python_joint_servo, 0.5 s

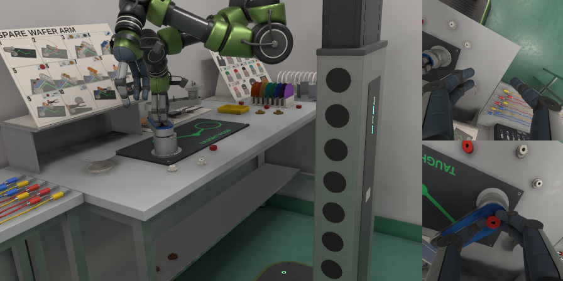R joints -64 37 44 -32 -104 -55, 369 248 110, 1 1 -100, -47 88 0, 16, tips 0 -18 144, 12 13 146, -12 16 146. L joints 39 -14 131 -38 -99 -121, 263 459 230, 0 0 -100, -36 93 0, 62, tips 0 40 146, 12 -39 146, -12 -39 147. Torso joints 816. Base. Camera -429 1112 403, 56 -77 -30, -82 -57 -6
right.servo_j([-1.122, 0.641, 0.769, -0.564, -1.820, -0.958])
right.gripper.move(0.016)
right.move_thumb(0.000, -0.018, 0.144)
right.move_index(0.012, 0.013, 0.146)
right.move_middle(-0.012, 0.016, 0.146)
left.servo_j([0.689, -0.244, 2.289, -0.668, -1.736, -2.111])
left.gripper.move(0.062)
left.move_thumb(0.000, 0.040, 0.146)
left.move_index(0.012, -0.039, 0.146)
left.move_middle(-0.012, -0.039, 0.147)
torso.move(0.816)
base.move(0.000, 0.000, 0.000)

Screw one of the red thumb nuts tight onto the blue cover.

right.servo_j([-1.092, 0.754, 0.565, -0.411, -1.900, -0.641])
right.gripper.move(0.001)
right.move_thumb(0.000, -0.010, 0.142)
right.move_index(0.012, 0.007, 0.144)
right.move_middle(-0.012, 0.010, 0.144)
left.servo_j([0.686, -0.245, 2.291, -0.670, -1.739, -2.109])
left.gripper.move(0.063)
